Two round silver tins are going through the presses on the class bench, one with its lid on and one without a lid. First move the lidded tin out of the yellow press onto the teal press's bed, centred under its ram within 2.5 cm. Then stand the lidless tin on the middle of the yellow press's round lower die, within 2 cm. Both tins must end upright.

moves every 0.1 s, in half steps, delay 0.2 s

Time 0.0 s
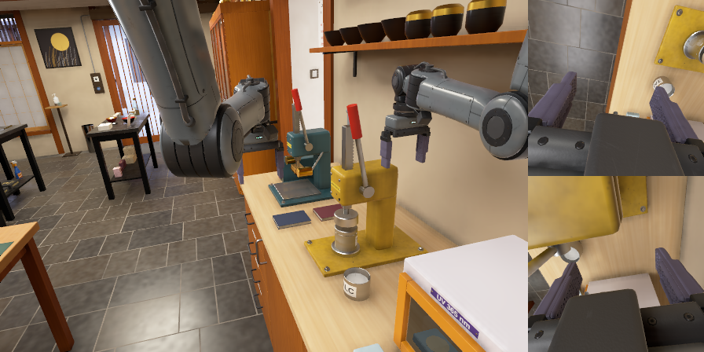C520 R589574455500600500598500521094e593528364 L493574445500600500598500521094e478522356

hold
B501502498
B503506493
B505511485
B508516478
B510522471
B513527464
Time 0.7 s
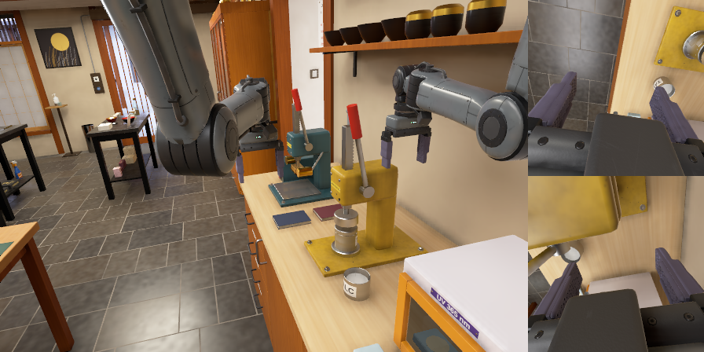C520 R590574453500600500599500517094e590528363 L493574448500600500599500517094e475522360

B516532457
B518537451
B520541446
B523544441
B525547436
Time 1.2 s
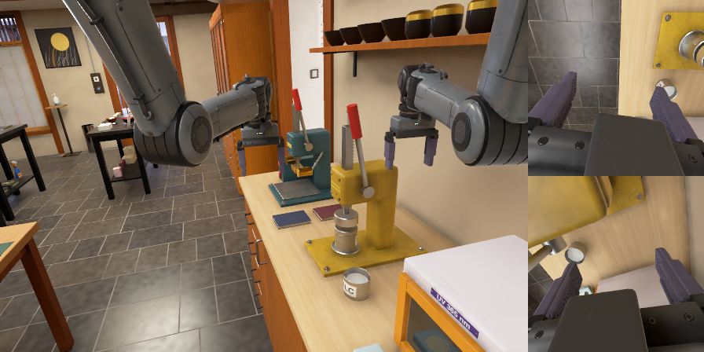C520 R591574448500600500600500500094e575528359 L495574459500600500600500500094e461522376

B527551431
B528554428
B529556425
B531557422
B532558419
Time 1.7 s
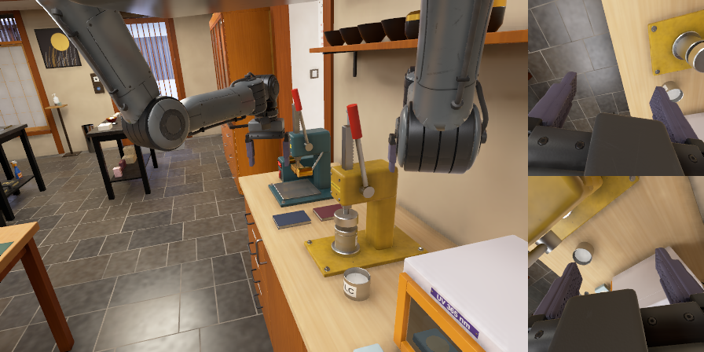C520 R590574440500600500596500473094e552528358 L501574476500600500596500473094e446522405

B532559419
B532560419
B532560419
B532559419
B531558421
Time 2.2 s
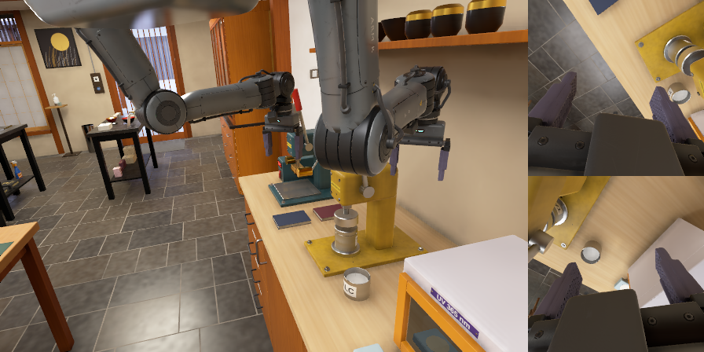C520 R587574431500600500583500444094e525528365 L514574493500600500583500444094e439522442

B530557423
B529555426
B528552429
B526549433
B524546437
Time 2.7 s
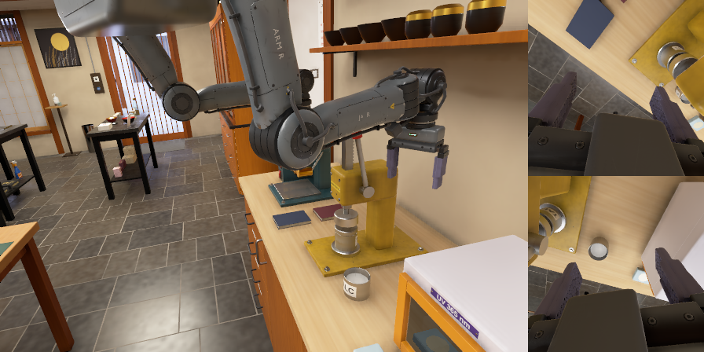C520 R582574423500600500563500423094e504528379 L530574505500600500563500423094e444522478

B522543443
B520539448
B517534454
B514530460
B512525466
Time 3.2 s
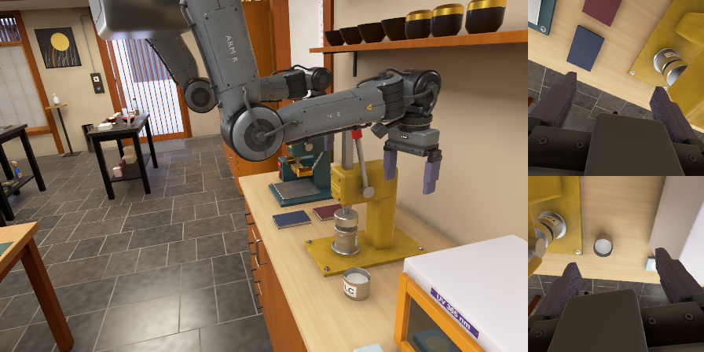C520 R577574419500600500545500411094e491528392 L544573510500600500545500411094e454522502

B510520473
B507515481
B504509488
B501504495
hold
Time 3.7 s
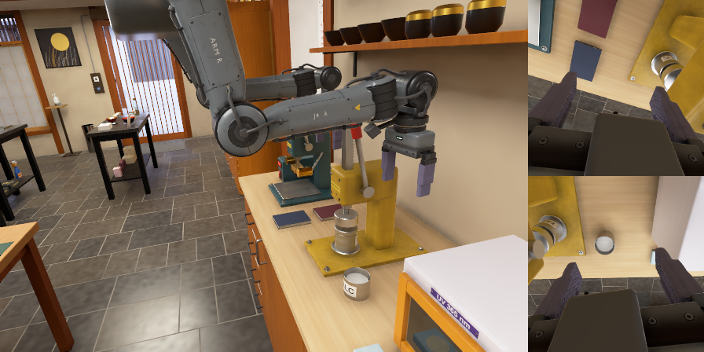C520 R575574418500600500536500407094e486528399 L550573511500600500537500407094e460522512

hold
hold
hold
R500504500 L500504500
R500514500e500514500 L500514500e500514500
R500528500e500532500 L500528500e500532500
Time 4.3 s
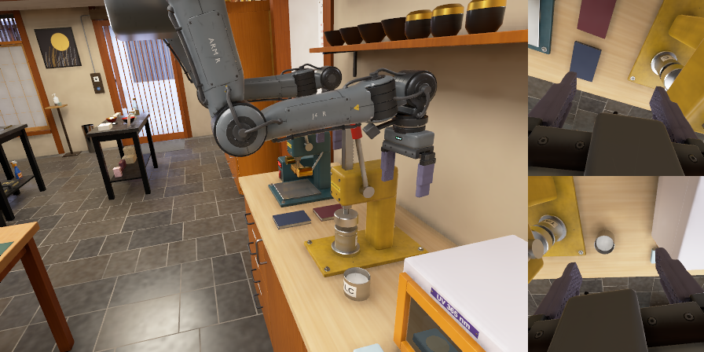C520 R574574417500600500536500407094e486528399 L550574511500600500536500407094e460522512

R499542499e500542500 L500542500e500542500
R500550500e500542500 L500550500e500542500
R500550500e500540500 L500548500e500540500
R500544500e500540500 L500544500e500540500
R500540500e500540500 L500540500e500540500
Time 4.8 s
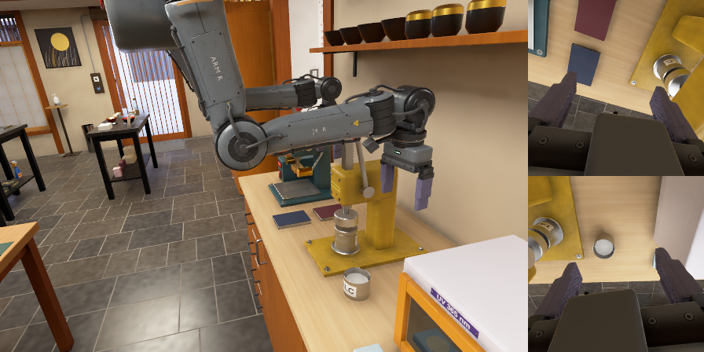C520 R574584417500600500536500407094e486538399 L550584511500600500537500407094e460533511

R500538500e500540500 L500538500e500540500
R500538500e500540500 L500538500e500540500
R500534500e500540500 L500534500e500540500
R500524500e500538500 L500524500e499538501
hold
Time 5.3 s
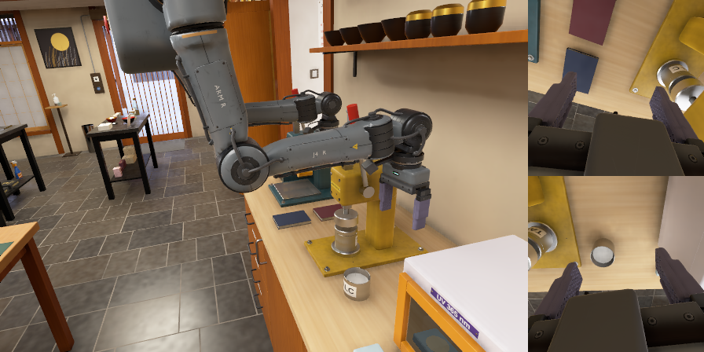C520 R574596417500600500536500407094e486549399 L550595511500600500536500407094e460544511

hold
hold
hold
hold
R493508499500500494500 L492508494503504494500
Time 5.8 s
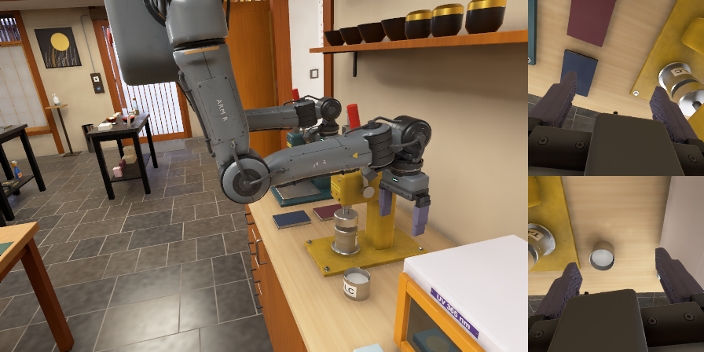C520 R574598417500600500536500407094e486552399 L550597511500600500536500407094e460546512

R484518498499502487500 L486516489507506487500
R466532497497502480500 L472528480510510479500
R459542498497502472500 L469534474511514472500
R451548498500504466500 L466538469510518470500
R451548498503504463500 L469538463510518470500
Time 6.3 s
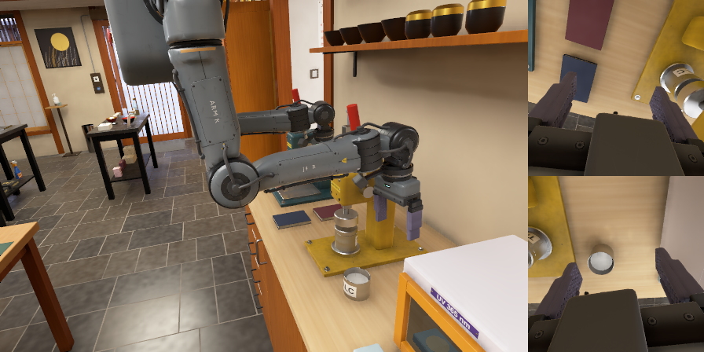C520 R570603417512599499535494406094e473553392 L546602508512599506531502405094e447550515

R451548498503502463500 L473538459509518469500e438504539
R450548501506502463500 L476540459507518468500
R449546500510502465500 L479540453504518467500
R448546501512502466500 L483540452503520469500
R450546501512500466500 L489540449502520467500
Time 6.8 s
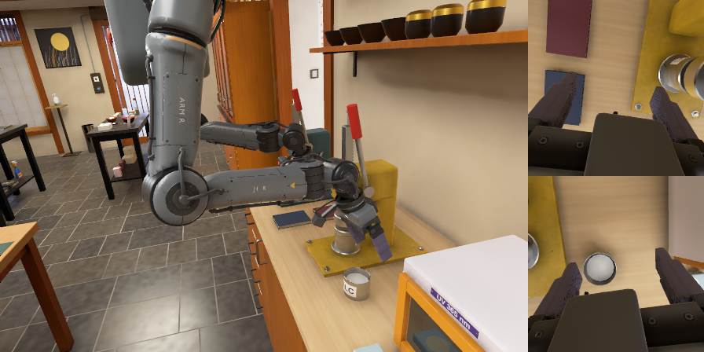C520 R556616417545589501529487405094e453547372 L538612497542590509515504401094e431551526

R452544503514500466500 L493540445499520467500
R453544501517500466500 L498540443497522469500
R456546504517498469500 L503540443497522469500
R469544505517498472500 L510540445496522470500
R480540506516498476500 L517538446495522472500
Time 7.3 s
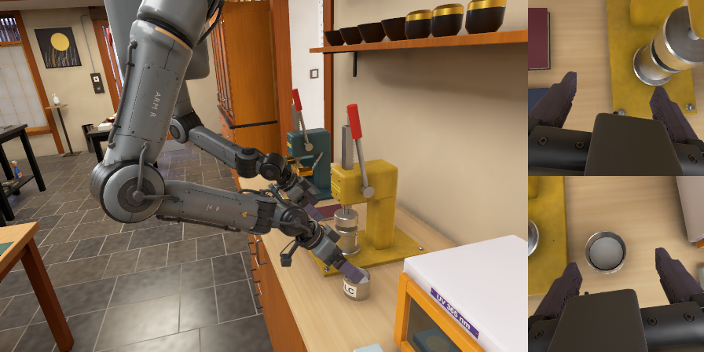C520 R542629417570570512524492403094e440542370 L536624482568573499496502400094e428551526

R494534508514498480500 L526534455493520473500
R507528510513498485500 L529532463492518477500
R515522510 L530524476494514486500
R518516507503500497500 L524514487
R513508501 L513506496
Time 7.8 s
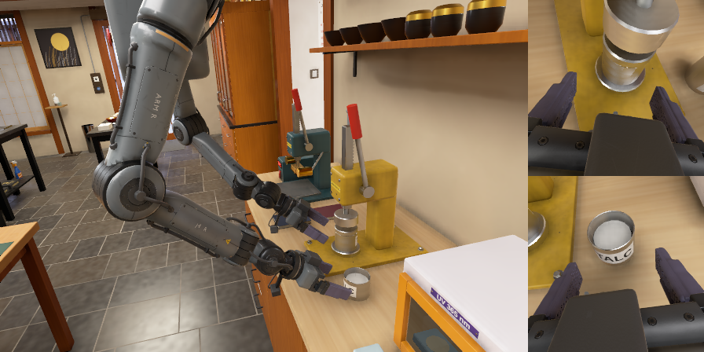C520 R539639419582554521525500403094e443544374 L542634470582554481478500403094e437552519

L501502499500500500500
hold
L500500500
R501500501 L503500500
R507502501 L507502499
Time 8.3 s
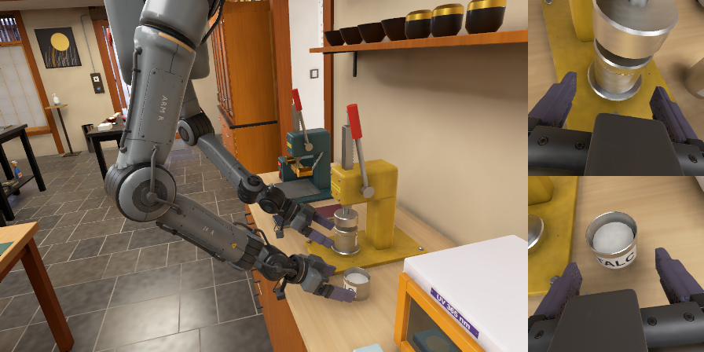C520 R541640419582553521525500403094e444545375 L544635469582553480476500403094e438552518

R516504504 L514504497
R530504507 L530504493
R542506512499498499500 L541506488
R545508512 L541506488
R538508510 L538506490
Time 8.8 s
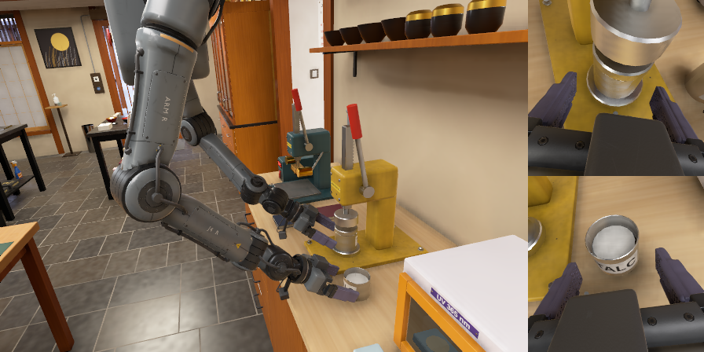C520 R546641421582553521525500403094e449547377 L549636468582553480476500403094e444551513

R525506509 L525506494
R517502506 L517502494
R507502501 L506502497
hold
L500500500
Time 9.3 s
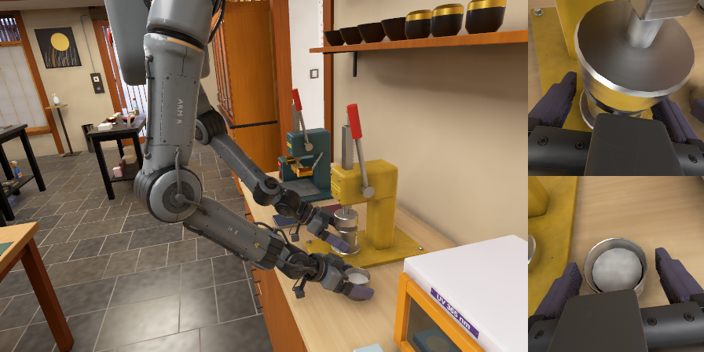C520 R554643423582553522526500403094e454549380 L557637465582553480476500403094e452549508

R500498500500500500462 L500500500500500500462
hold
R500500500
L500500500
hold
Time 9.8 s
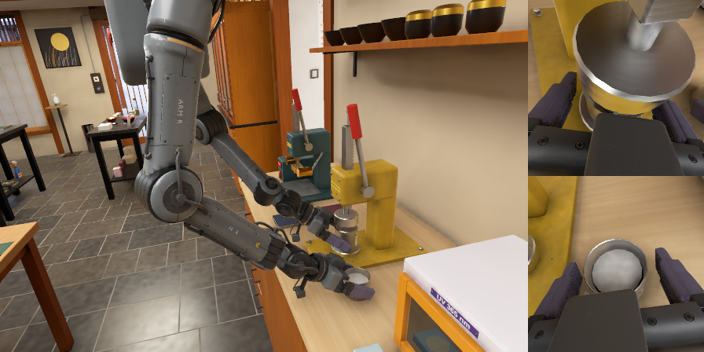C520 R554643423582553522526500403094e454549380 L557637465582553480476500403094e452549508

hold
hold
hold
hold
R500492500
R500480500 L500498500
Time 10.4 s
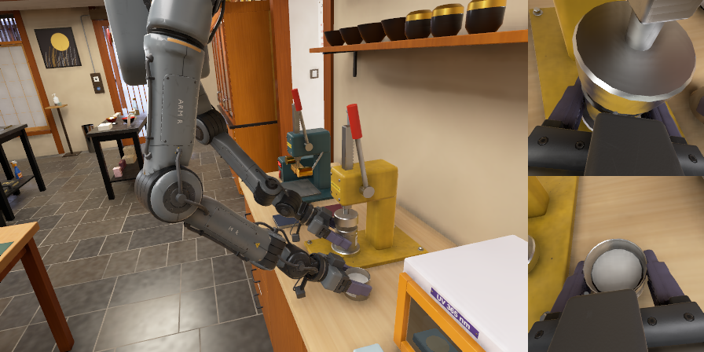C520 R554643423582553522526500403068e454549380 L557637465582553480476500403067e452549508

R500466500 L500494500
R500458500 L500492500
R501464499 L500494500
R501474499
hold
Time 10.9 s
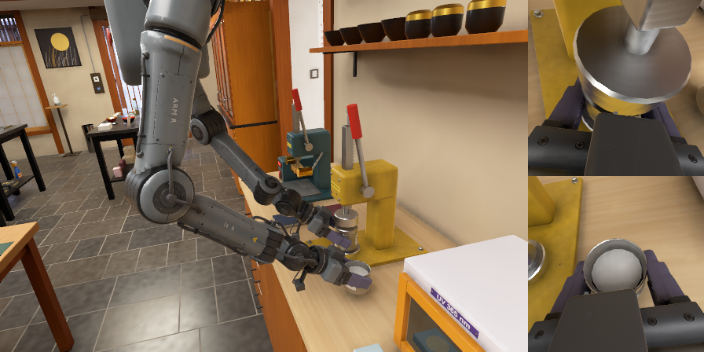C520 R554635423582553522526500403068e450547376 L557636465582553480476500403067e451549509

R500496500
L500498500
R500500500
L499500501
L494500508500498500500
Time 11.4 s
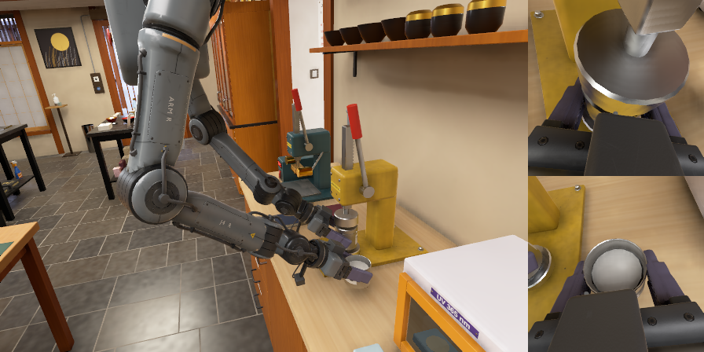C520 R554633423582553522526500403068e449547375 L557636465582553480476500403067e451549509

L487498515
R500500506 L473498530499496499500
R499500513 L460500548499492499500e456510541
R494500525500496500500 L450500566501490499500e447508552
R494500537500494500500 L446500579501488499500
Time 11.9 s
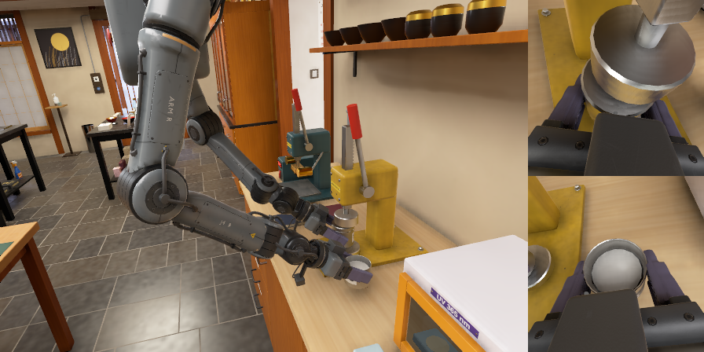C520 R554633424582553522526500403068e449547376 L552636470583553482479500402067e444551516

R494500548500492500500 L450500589500488500500
R494502559500492500500 L456500594500488500500
R493500569500490500500 L463500599500488500500
R491500576500488500500 L467500600499488499500
R491502571500490500500 L474500602500486497500
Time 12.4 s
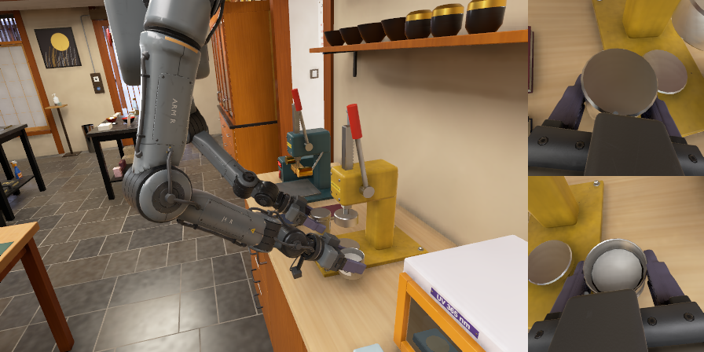C520 R552633436580553527532500405068e451549381 L539636494584553492490500401067e428551530

R493500564500490500500 L480502602501486499500e477486542
R493500549501492501500 L482500602500488500500
R496500538501494501500 L481500603500488500500
R496500527500496500500 L480502605500486500500
R498500516 L481502603500486500500
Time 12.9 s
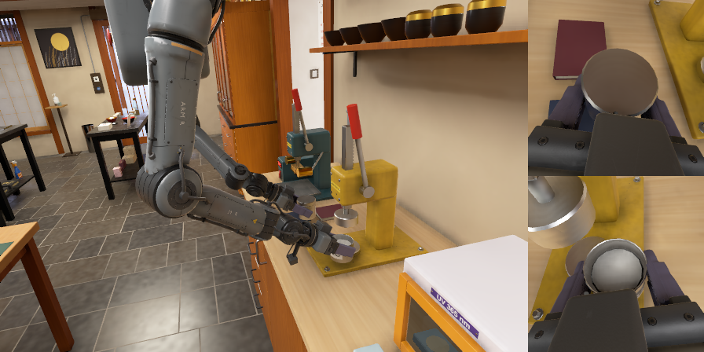C520 R550633453577553534540500409068e453550388 L532636522585553502502500400067e421547542

R500500506 L484502603500488500500
L488500605500488500500
R500500500 L492500606500488500500e505486528
L499502605500488500500e514488526
L508502605500486500500e521492519
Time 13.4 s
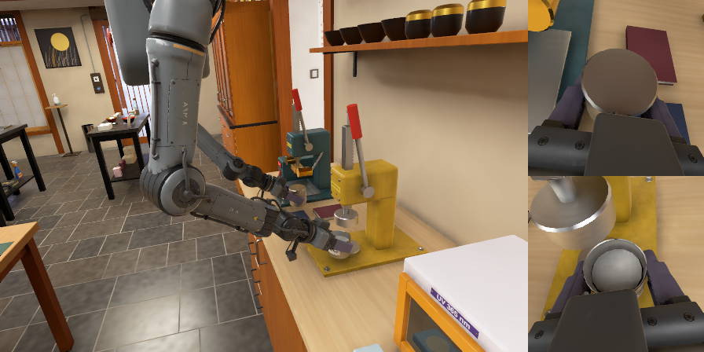C520 R549634456577553535542500409067e454550389 L527637551584553512514500401067e419543550

L514502602500486500500
L518502595501488501500
L521502584500490500500
L519500565500492500500
L514502545
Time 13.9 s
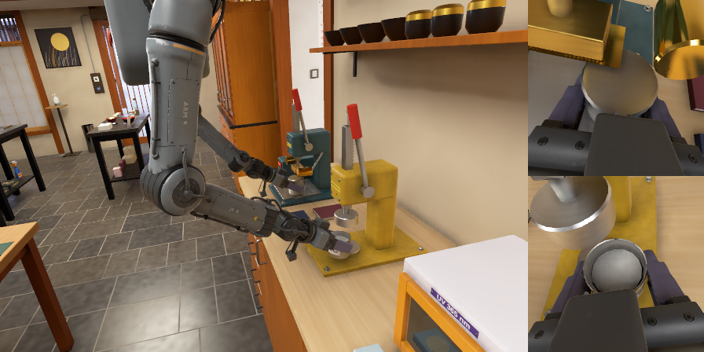C520 R549634457577553535542500409067e454550389 L530637579582553522526500403067e427542553

L510502530
L508502520
L506502511
L501504504
L499504499
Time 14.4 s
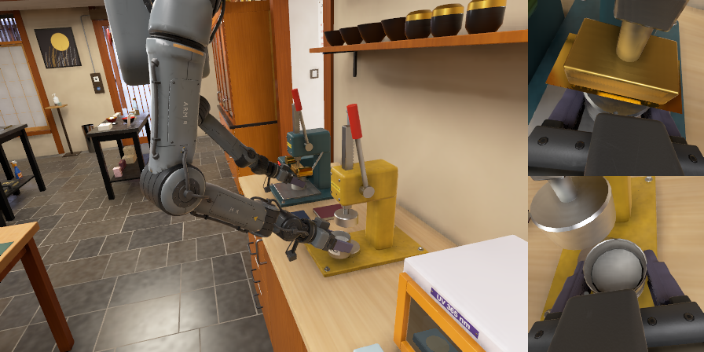C520 R549634456577553535542500409067e454550389 L533638589581553524528500404067e434541553

L500502500500500500527
hold
L500500500
hold
hold
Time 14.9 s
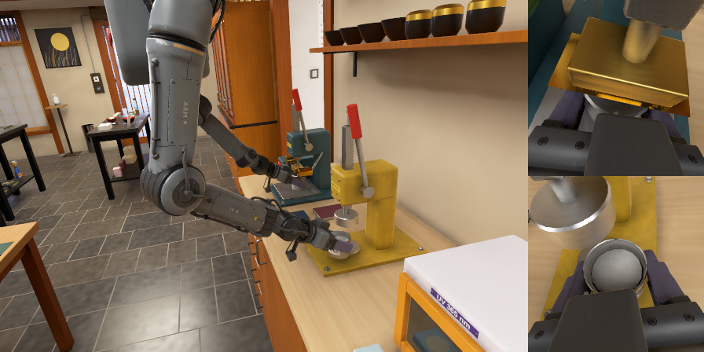C520 R549634457577553535542500409067e454550389 L534639590581553524528500404078e434541553

hold
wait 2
R504500507 L493498499
R508500514 L486494497
R517500526 L473490496
R521502533 L462486490
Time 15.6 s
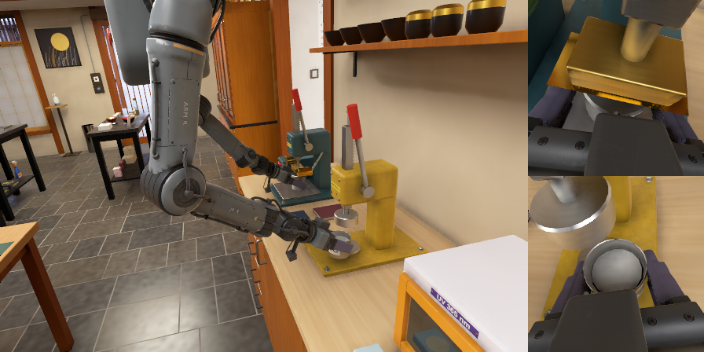C520 R550634457577553535542500409067e455551390 L532638589581553524528500404094e432541554

R522502534 L448482484
R517504528 L436478481
R513502521 L431476481e426474522
R508502514 L434476481e435472522
R504504507 L445480484
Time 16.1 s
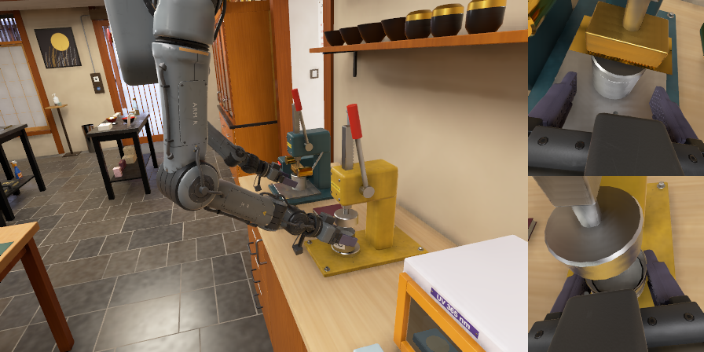C520 R555634466577553535542500409067e460552398 L519633585581553524528500404094e413537559

R501504501501500499500 L456486487
L472490491
R501502501500500500527 L483494494
L493496499
R500500500
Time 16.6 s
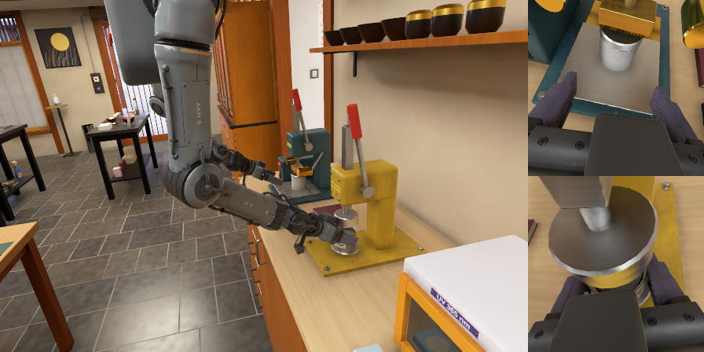C520 R556635467577553536542500409067e461552399 L506629582581553524528500404094e403532561

hold
hold
hold
hold
hold
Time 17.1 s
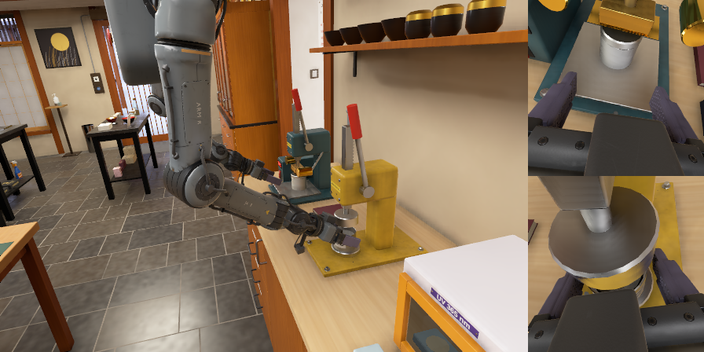C520 R556635467577553535542500409094e461552399 L506629582581553524528500404094e403532561

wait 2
R492498497
R480492491
R463486483
R448480476
R432476468
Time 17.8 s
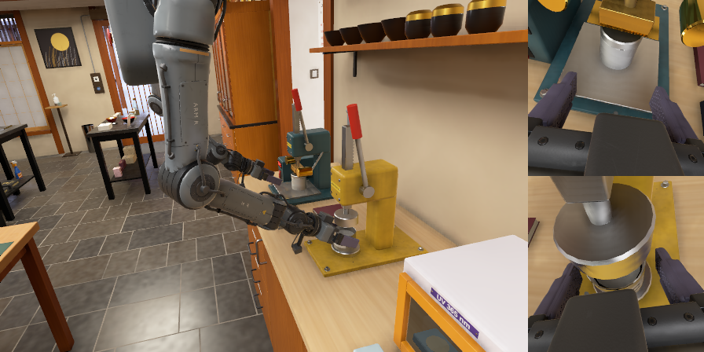C520 R552634465577553535542500409094e457551396 L506629582582553524528500404094e403532561

R424472466
R429474468
R442478473
R459484481
R476490490
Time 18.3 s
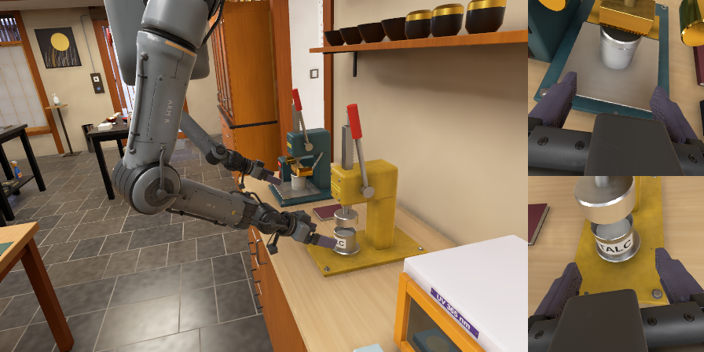C520 R533627456577553535542500409094e441546384 L506629582581553524528500404094e403532561

R490496496
hold
hold
hold
hold
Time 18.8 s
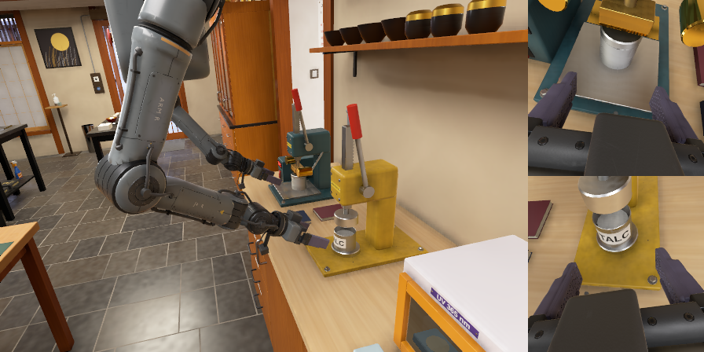C520 R530625455577553535542500409094e438544382 L506629582581553524528500404094e403532561

hold
hold
hold
hold
hold
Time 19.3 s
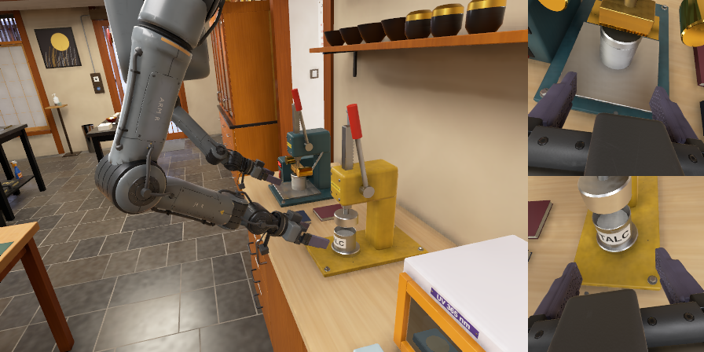C520 R530625455577553535542500409094e438544382 L506629582581553524528500404094e403532561

hold
hold
hold
hold
hold
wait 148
done
